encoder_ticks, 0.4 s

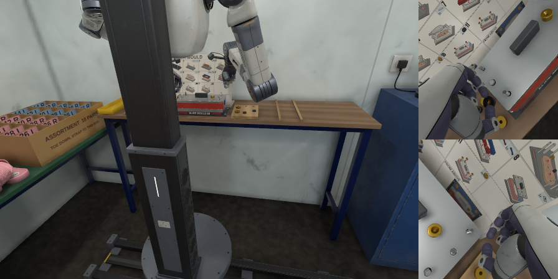R joints 14 18 -24 110 18 -86 12, 493 -140 942, -13 -4 -99, 94 30 -14, 0, tips 18 35 106, 19 59 108, 6 43 73, -10 40 65, -21 39 59. L joints 78 45 -118 126 28 -61 86, 406 129 941, -13 4 -99, -95 29 14, 6, tips 18 -32 106, 18 -62 107, 6 -45 63, -10 -42 56, -22 -41 51. Torso joints 845. Base. Camera -680 -310 1234, 87 21 -45, 21 -98 -5
2204,2253,1780,3305,2249,1066,2183,0,18,35,106,19,59,108,6,43,73,-10,40,65,-21,39,59,2934,2566,707,3477,2367,1352,3025,6,18,-32,106,18,-62,107,6,-45,63,-10,-42,56,-22,-41,51,845,0,0,2048

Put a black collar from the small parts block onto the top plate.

2157,2312,1833,3348,2297,1077,2163,18,17,24,107,17,70,107,6,44,74,-10,40,67,-21,39,59,2933,2566,708,3478,2365,1351,3026,0,18,-37,104,18,-58,105,6,-45,63,-10,-42,57,-21,-41,52,845,0,0,2048
